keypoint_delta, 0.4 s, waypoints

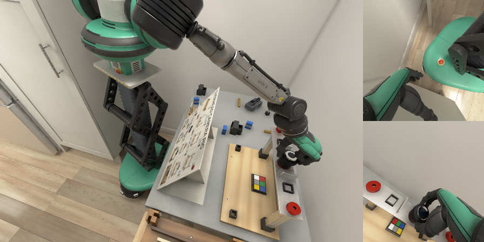R 357 443 283, 0 100 0, 96 0 -29, 44, tips 14 16 124, 24 76 125, 6 75 125, -10 43 56, -22 42 51. L -384 967 971, -46 76 -46, -65 -64 -41, 96, tips 15 12 123, 21 -106 124, 4 -106 125, -13 -107 122, -28 -104 102. Base. Camera 1484, 2 72 70, 100 -3 0

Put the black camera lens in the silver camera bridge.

R499505500515500496487500504t502529493i498485497m499485496r500500500l500500500 L500500500t500500500i500500500m500500500 B500500500
